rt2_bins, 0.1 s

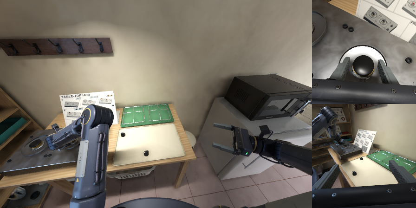R 364 -277 315, 41 90 -12, 91 -41 3, 110. L 470 589 110, 55 43 -71, 61 -79 -1, 62. Base. Camera 59 1 727, 79 1 -61, 2 -100 0

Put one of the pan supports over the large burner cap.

0 128 128 128 128 128 128 0 128 128 135 128 128 128 112 128 128 128
